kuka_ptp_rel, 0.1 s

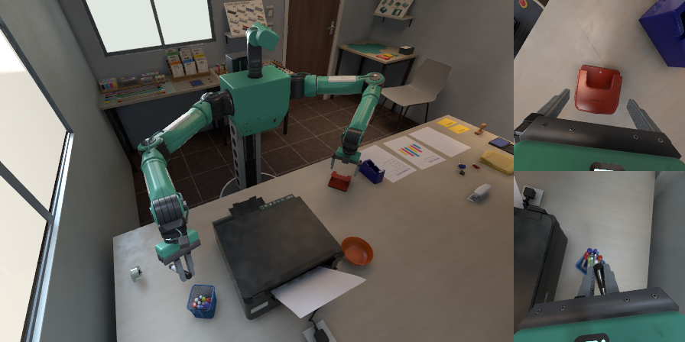R joints 86 56 -75 59 -103 70 162, 779 -591 243, 48 -6 -88, 30 -93 23, 17. L joints 100 53 -116 113 -91 71 2, 529 271 97, 1 0 -100, 83 55 0, 110. Torso joints 578. Base. Camera 1160 -536 927, -67 32 -67, 45 89 -2

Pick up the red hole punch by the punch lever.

R: PTP_REL {A1 -2.26, A2 1.84, A3 2.21, A4 1.84, A5 2.96, A6 -5.00, A7 -0.29}
R: GRIP(15.0)
L: PTP_REL {A1 -1.44, A2 -0.29, A3 -0.35, A4 -0.45, A5 -1.26, A6 -1.13, A7 0.29}
